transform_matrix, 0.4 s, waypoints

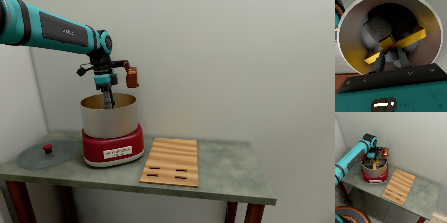R 580 23 207, 4 -10 -99, 93 38 0, 35. Camera -68 -393 460, 90 26 -35, 28 -96 1
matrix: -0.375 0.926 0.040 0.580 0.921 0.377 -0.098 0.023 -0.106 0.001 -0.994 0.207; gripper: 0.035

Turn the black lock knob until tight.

matrix: 0.516 0.855 -0.056 0.580 0.850 -0.519 -0.091 0.023 -0.107 -0.001 -0.994 0.207; gripper: 0.025
